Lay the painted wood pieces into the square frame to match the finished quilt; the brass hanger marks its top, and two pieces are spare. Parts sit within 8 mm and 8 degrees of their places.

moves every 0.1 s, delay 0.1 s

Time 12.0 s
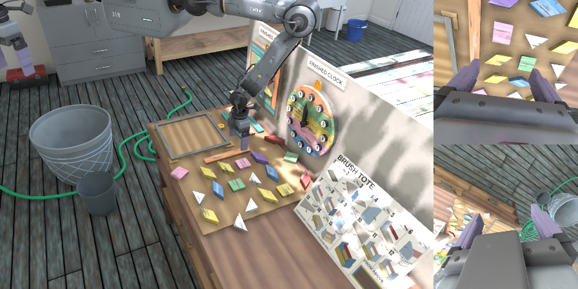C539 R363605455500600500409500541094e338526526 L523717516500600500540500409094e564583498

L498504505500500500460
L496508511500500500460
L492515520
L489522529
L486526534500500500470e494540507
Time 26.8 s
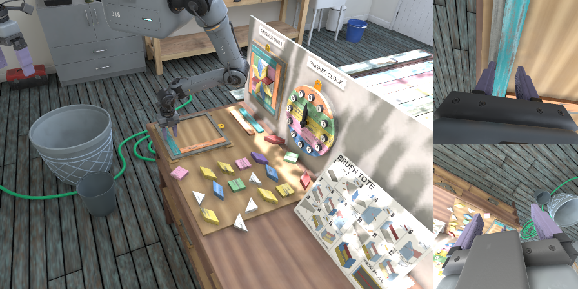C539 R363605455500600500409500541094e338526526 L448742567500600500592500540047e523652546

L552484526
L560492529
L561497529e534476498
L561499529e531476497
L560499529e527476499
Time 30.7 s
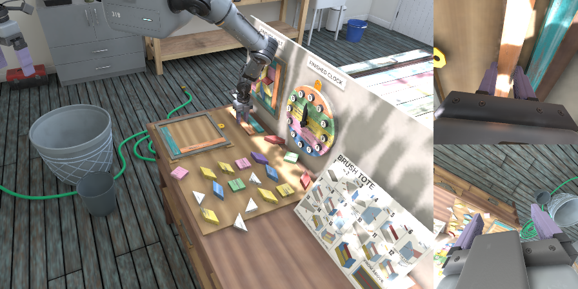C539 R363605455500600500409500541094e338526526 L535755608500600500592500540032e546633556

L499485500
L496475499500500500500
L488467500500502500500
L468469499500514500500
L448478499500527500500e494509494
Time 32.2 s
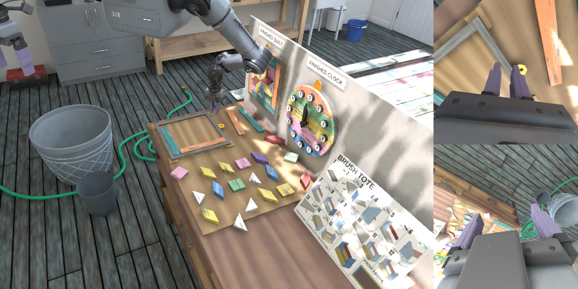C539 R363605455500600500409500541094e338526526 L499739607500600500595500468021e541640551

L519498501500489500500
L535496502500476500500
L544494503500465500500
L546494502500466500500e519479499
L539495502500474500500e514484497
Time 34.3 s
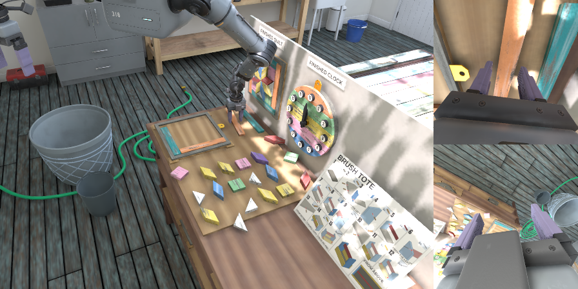C539 R363605456500600500409500541094e338526526 L526755608500600500597500526049e544635555

L500501500
hold
L500500500500500500472
hold
L500501500
hold
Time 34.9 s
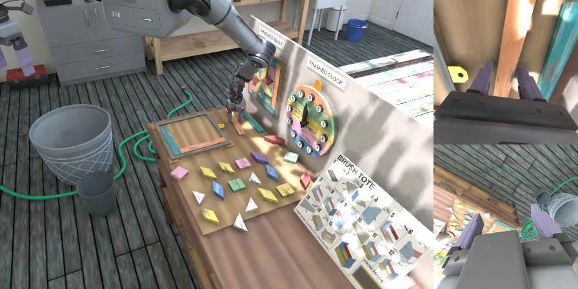C539 R363605455500600500409500541094e338526526 L526755608500600500597500526037e544635555

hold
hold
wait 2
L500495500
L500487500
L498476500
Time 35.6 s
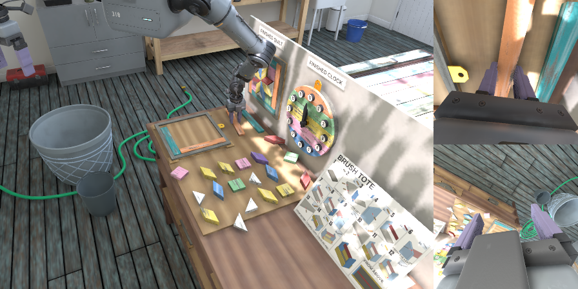C539 R363605455500600500409500541094e338526526 L526753608500600500597499526032e545634554

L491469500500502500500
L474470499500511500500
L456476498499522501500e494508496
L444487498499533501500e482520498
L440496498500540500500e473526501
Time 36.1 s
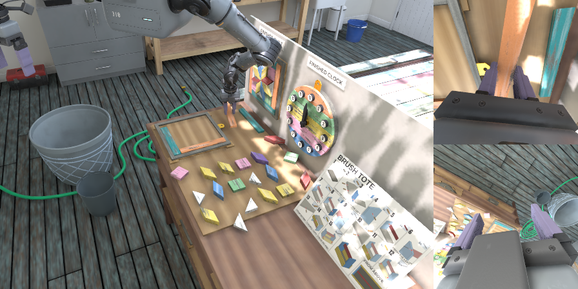C539 R363605455500600500409500541094e338526526 L512739608500600500600500502032e545636551

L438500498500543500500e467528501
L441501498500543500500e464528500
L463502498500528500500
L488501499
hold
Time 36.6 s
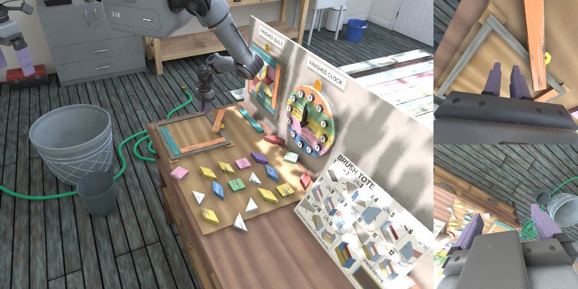C539 R362605455500600500409500541094e338526526 L485739607500600500581500442021e532646551

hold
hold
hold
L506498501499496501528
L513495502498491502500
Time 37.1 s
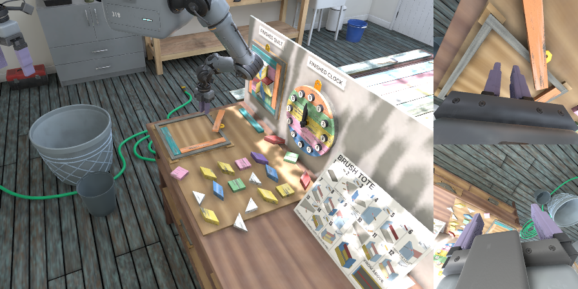C539 R363605455500600500409500541094e338526526 L486739607500600500582500442021e533646551

L525492504496481504500
L532490503494472505500
L533489504495475505500
L528490503496482503500e510488508
L521493502497490501500e506493504
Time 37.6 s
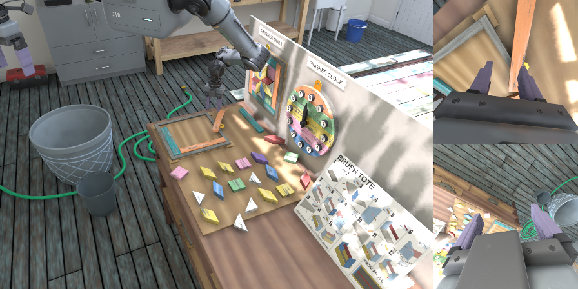C539 R363605455500600500409500541094e338526526 L502734609494599490598504480049e541638557

L512496502
L506498501
hold
hold
L499508500
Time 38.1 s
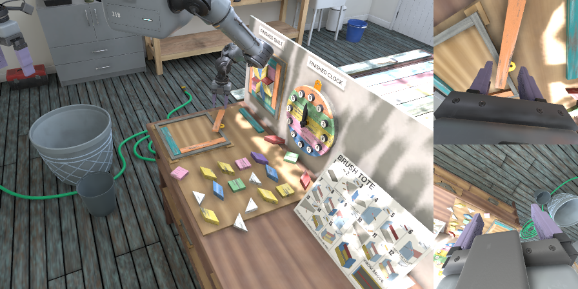C539 R363605455500600500409500541094e338526526 L505733609494599489598504483049e542637557

L499518499
L498527497
L498531497
L498530497
L499524497e490509498
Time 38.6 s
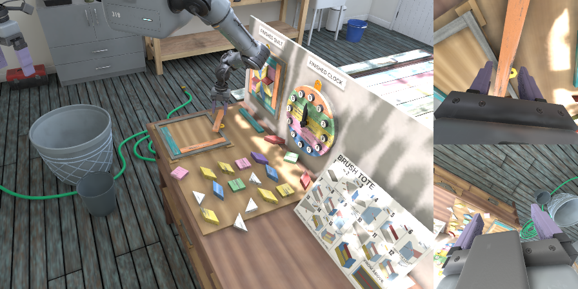C539 R363605455500600500409500541094e338526526 L504747608494599488598504482049e537640559

L499517497
L499511498
L500505501
hold
hold
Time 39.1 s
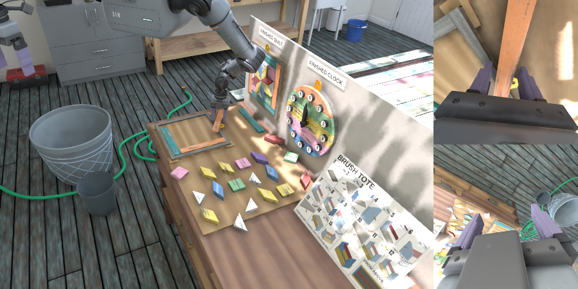C539 R363605455500600500409500541094e338526526 L504752607494599489598504482049e535642558

L500500500500501500472
hold
hold
hold
L500501499
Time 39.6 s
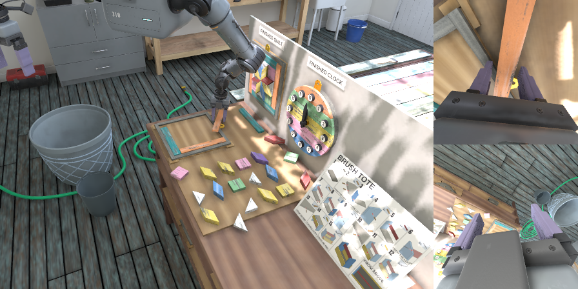C539 R363605455500600500409500541094e338526526 L504752607494599489598504482037e535642558

hold
hold
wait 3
L500494499
L498486499
L492477500
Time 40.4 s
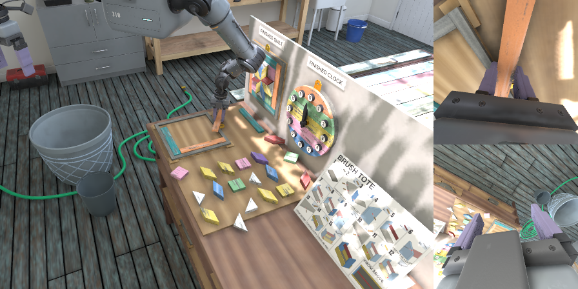C539 R363605455500600500409500541094e338526526 L504750607494599489598504482032e536642557

L483472500500502500500
L470478500501512499500
L459488500502524498500e486513491
L454496498503530498500e479518488
L457500498503532497500e477518489
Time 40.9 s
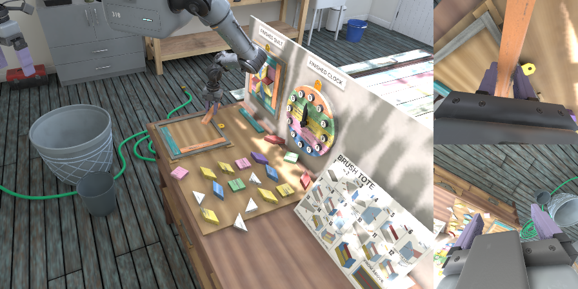C539 R363605456500600500409500541094e338526526 L489740607494600493591503458032e532645554

L458501500503533496500e474518492
L457501500502533496500e470518493
L457503499501532496500e467518493
L458506498501529497500
L462511498501518498500
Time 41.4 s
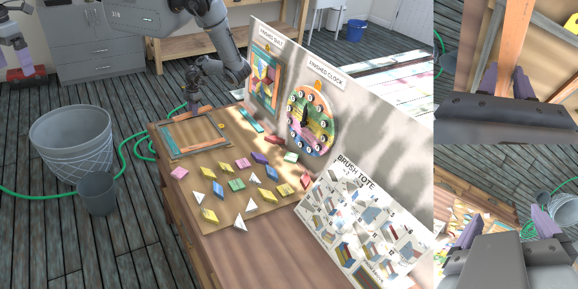C539 R363605455500600500409500541094e338526526 L465741606499600499550500413032e515655551

L469515498501507499500
L481515499
L492513500500500500500
L498508500
hold
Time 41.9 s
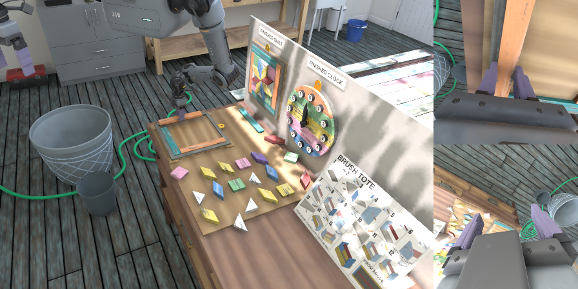C539 R363605455500600500409500541094e338526526 L454748606500600500539500408032e509656554

hold
hold
L501501500
L501503501
L501504501
L500504500
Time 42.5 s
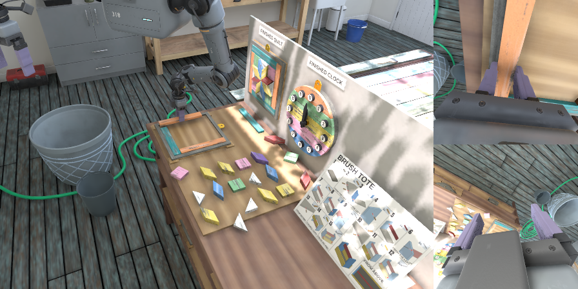C539 R363605455500600500409500541094e338526526 L454750606500600500540500408032e509656554

L500504499
L501503499
L501503499
L501504499
L500504500
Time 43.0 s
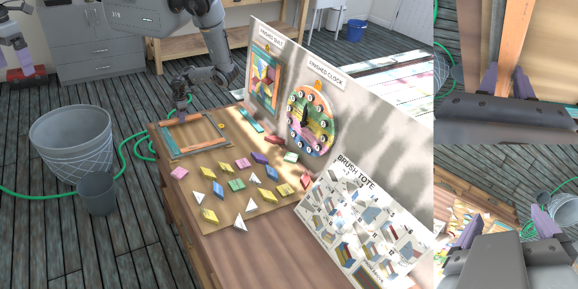C539 R363605455500600500409500541094e338526526 L454752606500600500540500408032e509656554

L498504500
L498503500
hold
hold
hold
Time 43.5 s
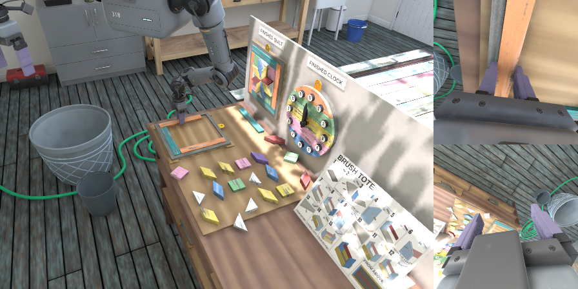C539 R363605455500600500409500541094e338526526 L454753606500600500540500408032e509656555

L500500500499500500510
L500500500499500499507
hold
hold
hold
hold
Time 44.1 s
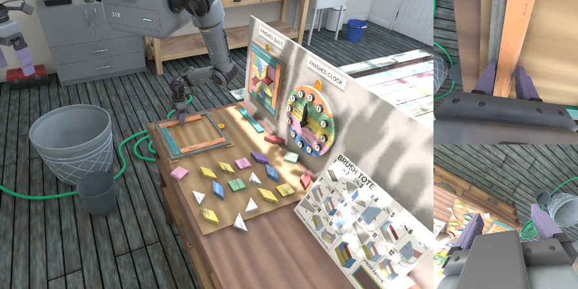C539 R363605455500600500409500541094e338526526 L454753606501600499540499408039e508656555

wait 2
L500493500
L502484500500499500534
L510474500500498500500
L522468501500495500500e513499487
L542474503499482500500e525493493
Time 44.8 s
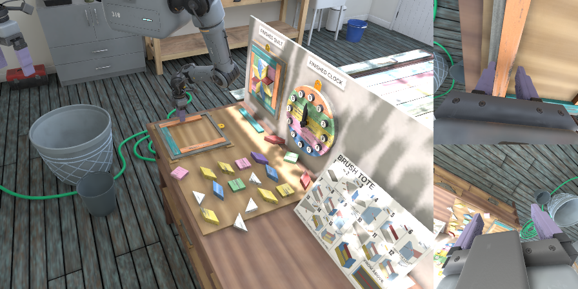C539 R362605455500600500409500541094e338526526 L456744606501600499542499409043e512656552

L558485503498468499500e539484503
L566493504498461498500e546477508
L567497503498458498500e546474506
L566498503499457498500e544472503
L566498504499457498500e541470500
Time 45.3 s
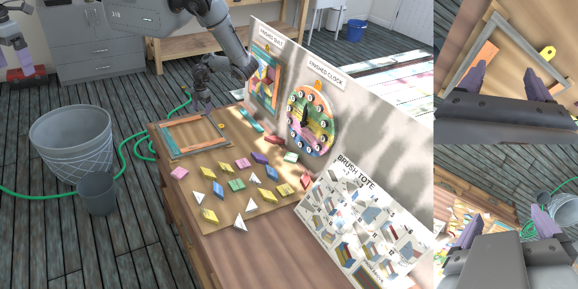C539 R363605456500600500409500541094e338526526 L489738607504600498588495454073e535644553

L566499504499458498500e536470497
L566499504499458498500e533470495
L561498504500462498500e528473494
L554498504500469499500e522477493
L544499503500480499500
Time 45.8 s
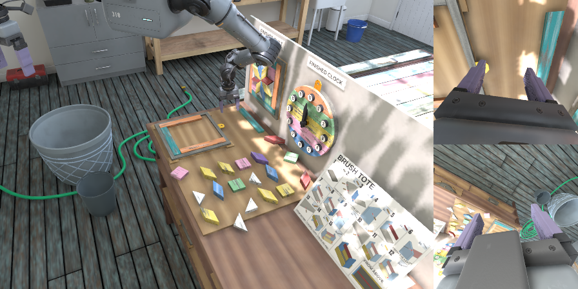C539 R363605456500600500409500541094e338526526 L524737609508600502596492527073e552628551

L535499502500491500500
L524499501500497500500
L515500501
L506501501
L502500500
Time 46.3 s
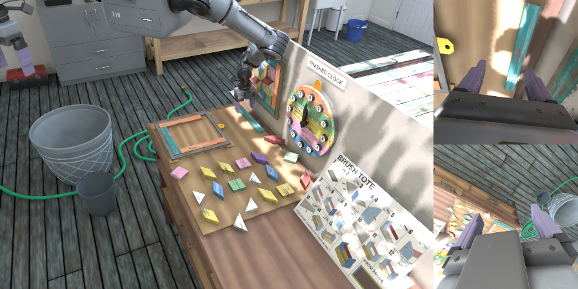C539 R363605455500600500409500541094e338526526 L539737610508600503591492540073e555625550

hold
hold
L496504499509505504500
L492508499518511509500
L492511498526516511500
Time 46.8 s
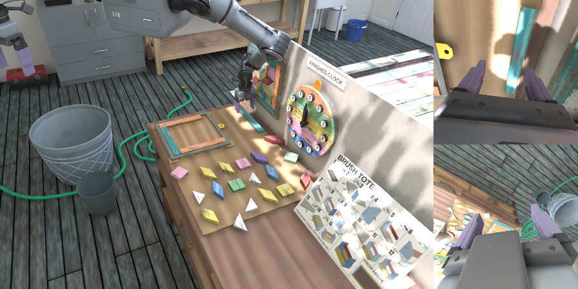C539 R363605455500600500409500541094e338526526 L537739610503599515595493532073e557624542

L494510505533520512500
L500510507534520510500e490512457
L507510511532518507493
L512510513521511504500
L514510513508504501500
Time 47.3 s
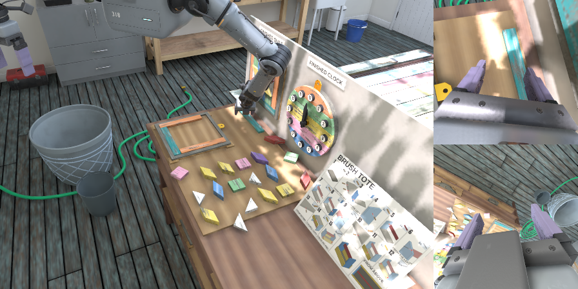C539 R362605455500600500409500541094e338526526 L538745614501578563600500499073e552631526

L512507512
L506505506
L503503502
hold
L500500501
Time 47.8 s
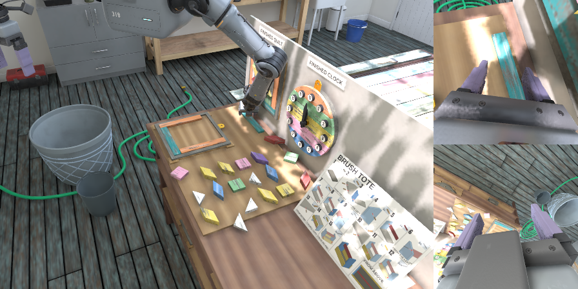C539 R363605456500600500409500541094e338526526 L542747618501577564600500498066e550633528

hold
hold
hold
L500504503
L500508507
L500511509
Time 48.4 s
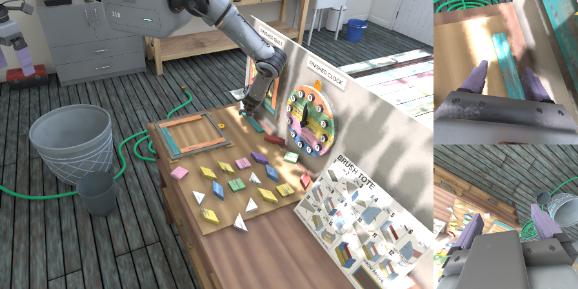C539 R363605455500600500409500541094e338526526 L542748619501577564600500498066e549634530

L500512509
L500511508
L500508507
L500505505
L500503502
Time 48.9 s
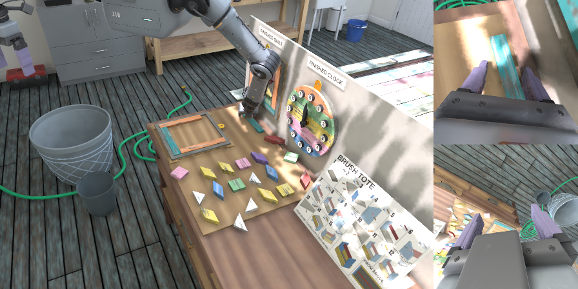C539 R363605455500600500409500541094e338526526 L542754623501577564600500498066e545638535

L496502499
L493501497
L491500496
L491500495
L491500494
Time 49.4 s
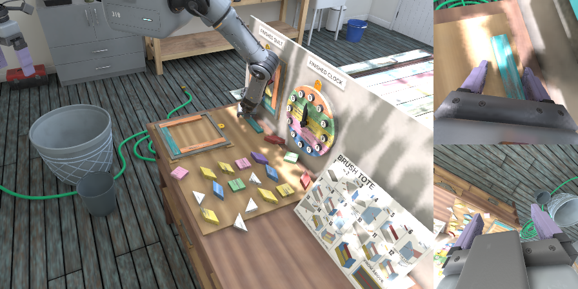C539 R363605456500600500409500541094e338526526 L540754622501577564600500498066e545639534

L490500494
L492500495
L495500497
L499499499
L502496499
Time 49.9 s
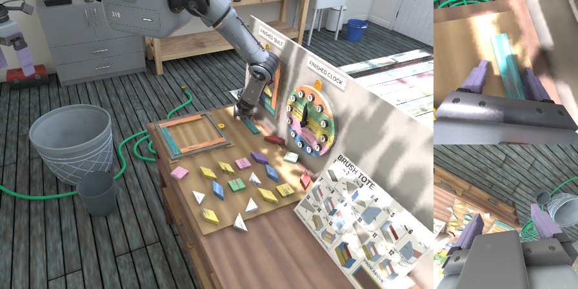C539 R363605455500600500409500541094e338526526 L536754620501577564600500498066e545638533

L503490497
L502484493e509490487
L500481491e511488484
L500482491
L500488495
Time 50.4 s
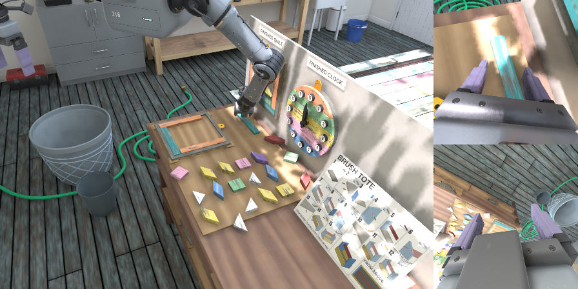C539 R363605455500600500409500541094e338526526 L536747617502577564600500498066e550633527

hold
hold
hold
L500494498500500500507
L500488495498499499500
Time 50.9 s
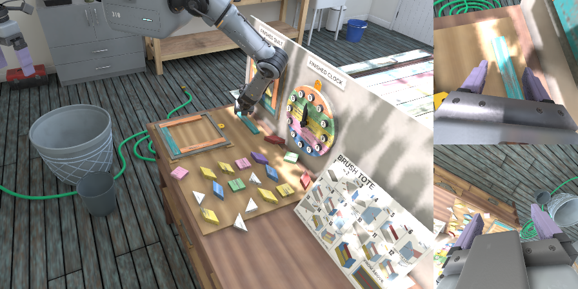C539 R363605455500600500409500541094e338526526 L536745616501577564600500498066e551631526

L500490493488493498500
L498494492477486496500
L499495492470482493500
L500497489467480490500
L502495490469481488500
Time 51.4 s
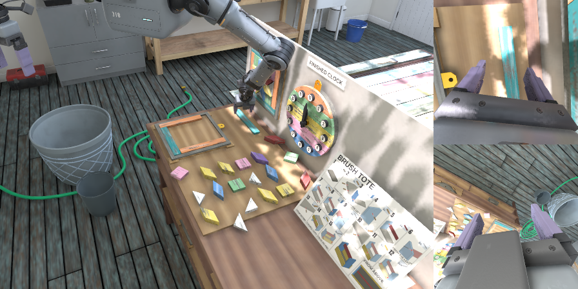C539 R363605455500600500409500541094e338526526 L536740611498594533598495520073e557624537

L503492491474484488500e492504542
L501492495484491492500
L498494499
L499497500
hold
